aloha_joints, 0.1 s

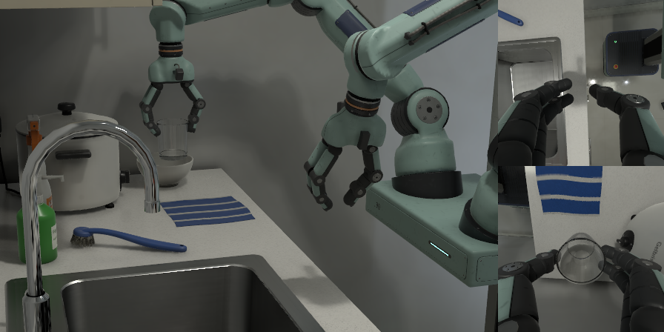R joints 6 32 -4 69 -45 92 -32, 654 -399 1084, -1 1 -100, 100 0 -1, 69, tips 0 -47 176, 15 43 178, -15 45 178. L joints 4 4 0 115 -22 65 -19, 480 262 1088, 9 -27 -96, -100 -2 -8, 28, tips 0 26 177, 15 -25 178, -15 -25 178. Torso joints 513. Camera 1055 1606 1544, -28 -92 -27, -96 29 1
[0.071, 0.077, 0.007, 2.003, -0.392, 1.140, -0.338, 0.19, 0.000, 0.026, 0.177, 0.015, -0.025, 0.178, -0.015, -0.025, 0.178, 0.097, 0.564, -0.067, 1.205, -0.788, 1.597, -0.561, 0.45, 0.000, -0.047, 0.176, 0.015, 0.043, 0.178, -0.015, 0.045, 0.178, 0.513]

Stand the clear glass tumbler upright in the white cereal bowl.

[0.071, 0.077, 0.007, 2.003, -0.392, 1.140, -0.338, 0.18, 0.000, 0.026, 0.177, 0.015, -0.024, 0.177, -0.015, -0.024, 0.177, 0.157, 0.597, -0.084, 1.101, -0.794, 1.651, -0.674, 0.35, 0.000, -0.032, 0.174, 0.015, 0.030, 0.176, -0.015, 0.032, 0.176, 0.513]
